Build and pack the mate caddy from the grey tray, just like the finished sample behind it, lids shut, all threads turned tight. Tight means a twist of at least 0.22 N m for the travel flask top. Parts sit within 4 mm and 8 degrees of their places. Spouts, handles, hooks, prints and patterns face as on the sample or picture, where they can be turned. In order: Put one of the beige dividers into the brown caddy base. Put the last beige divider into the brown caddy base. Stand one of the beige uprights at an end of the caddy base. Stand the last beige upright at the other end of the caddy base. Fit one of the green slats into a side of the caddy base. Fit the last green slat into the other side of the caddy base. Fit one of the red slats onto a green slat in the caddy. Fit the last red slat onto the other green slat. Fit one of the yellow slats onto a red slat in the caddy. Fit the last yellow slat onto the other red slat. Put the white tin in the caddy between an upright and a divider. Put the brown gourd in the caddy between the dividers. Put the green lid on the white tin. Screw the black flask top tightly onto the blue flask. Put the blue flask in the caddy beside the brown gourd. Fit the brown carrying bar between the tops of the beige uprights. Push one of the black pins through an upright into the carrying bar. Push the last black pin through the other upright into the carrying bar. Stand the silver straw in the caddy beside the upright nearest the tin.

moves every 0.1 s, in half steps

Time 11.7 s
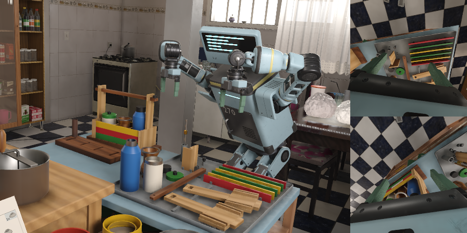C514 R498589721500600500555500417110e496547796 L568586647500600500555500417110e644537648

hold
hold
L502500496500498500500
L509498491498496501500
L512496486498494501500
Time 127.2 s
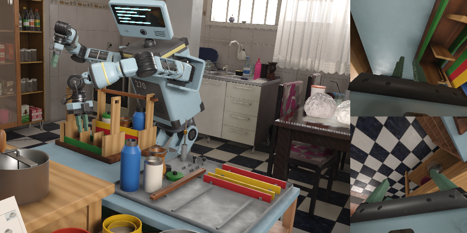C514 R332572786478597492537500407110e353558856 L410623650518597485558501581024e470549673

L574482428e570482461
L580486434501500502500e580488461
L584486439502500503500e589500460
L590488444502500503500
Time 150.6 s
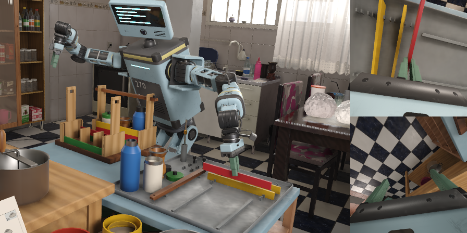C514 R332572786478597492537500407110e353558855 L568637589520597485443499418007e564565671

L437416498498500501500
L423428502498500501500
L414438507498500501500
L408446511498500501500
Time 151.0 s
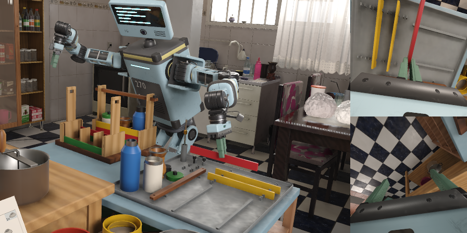C514 R332572786478597492537501407110e353558855 L552620589519597484443498418007e565562672

L404454516498500501500
L403460519498500501500
L401464523
L402466527500500503500
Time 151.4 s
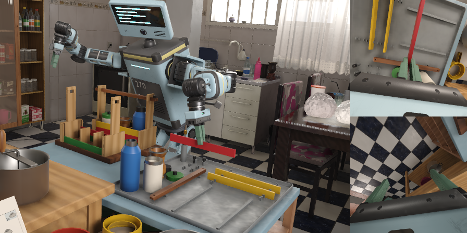C514 R332572786478597492537501407110e353558855 L531610594519597482443496418007e561561669

L401470530e474484484
L401474533498500501500e471482484
L399476534498502501500e466482483
L400480536498502501500e461484483
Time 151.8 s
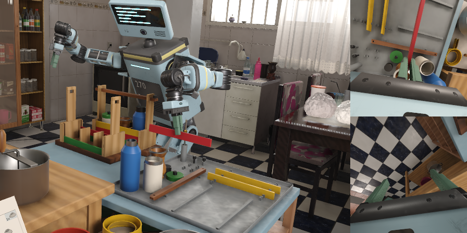C514 R332573786478597492537501407110e353558855 L509604601518596481443494418007e554557666

L403482539500500503500e459482483
L404484541500500503500
L405486542498500501500
L403488546498500501500
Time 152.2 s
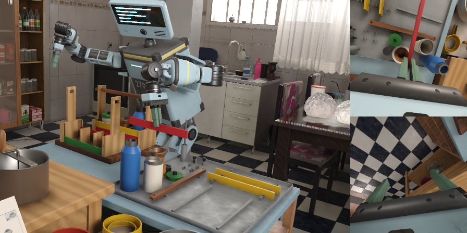C514 R332572786478597492537501407110e353558855 L488600610517596480443493418007e544554662

L403488546
L406490547500500503500e442482487
L406492551498502504500e440480491
L408492553e435484492
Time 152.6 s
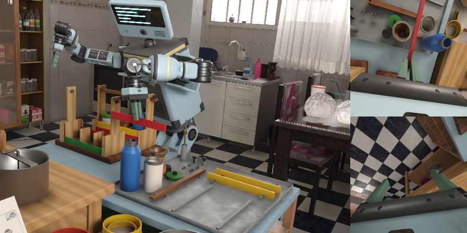C514 R332572786478597492537501407110e353558855 L468598620516596478443491419007e531550659

L408496553498500501500e428488495
L409500554498500501500e427490497
L410500556e425488501
L412502559498500501500
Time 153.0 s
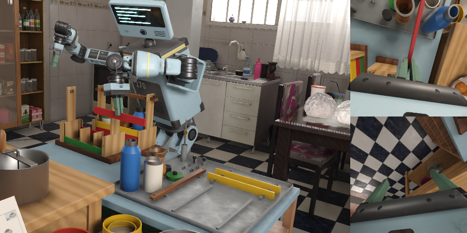C514 R332572786478597492537501407110e353558855 L447598632515596477443490419007e515548658

L413504561
L414508563500500503500
L416510564500502503500
L420514566498502501500e422496521
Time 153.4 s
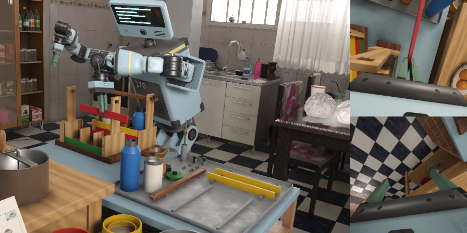C514 R332572786478597492537501407110e353558855 L429599646514596476442488419007e498548661

L422518570497500502500
L425522570
L430534571
L437542571498502501500e433518530
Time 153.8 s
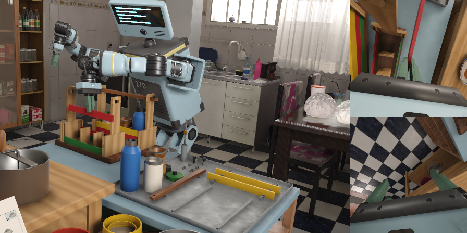C514 R332572786478597492537501407110e353558855 L412604661514596474443486419007e481549667

L450550564e448518527
L465558551500500503500e462524519
L480556531500500503500
L493548515
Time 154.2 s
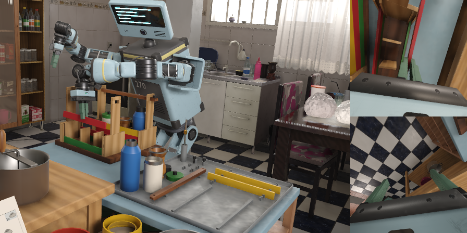C514 R332573786478597492537501407110e353558855 L404616672513595473442485420007e472554671

L497526507
hold
hold
hold
hold
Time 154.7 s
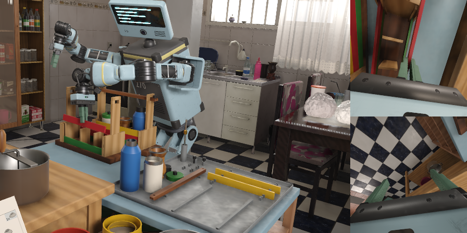C514 R332572786478597492537500407110e353558855 L404620673512595473442485420007e471556671

Le500482503
Le496464508
Le495456511
Le492458513
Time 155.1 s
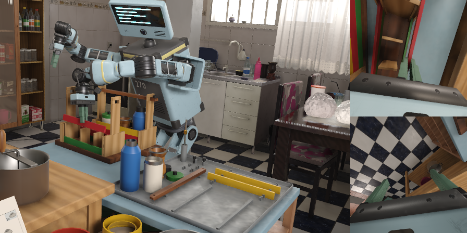C514 R332572786478597492537500407110e353558855 L404619673512595473442484420007e470550673

Le492458516
Le493464515
hold
hold
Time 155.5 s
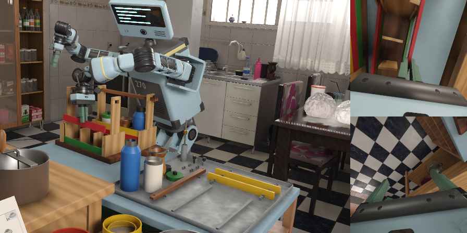C514 R332572786478597492537500407110e353558855 L404619673512595473443484420007e469543676

hold
L502500496
L501502494497500500500
L500510497
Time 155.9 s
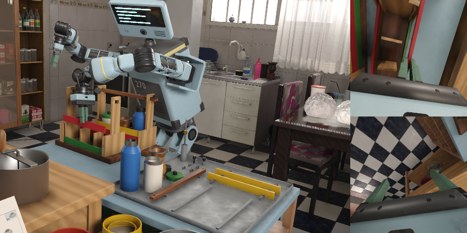C514 R332572786478597492537500407110e353558855 L404620672512595472443484420007e469544675

L500518500
L500520500
L500514500
L502508503
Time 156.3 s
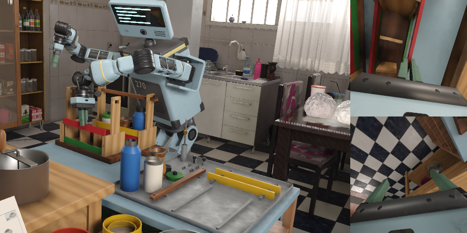C514 R332572786478597492537500407110e353558855 L404623672512595472442484420007e468546675

L505506504503500498500
L502506503511500492500
L500506500520500486500
L499508498518500487500
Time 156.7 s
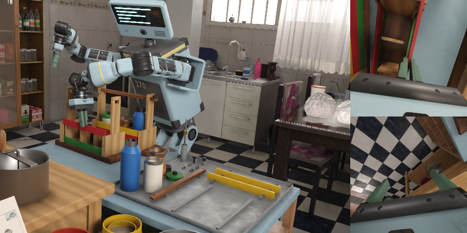C514 R332572786478597492537500407110e353558855 L404625672519596481442495419007e467548676

L498506497511500492500
hold
hold
hold
hold
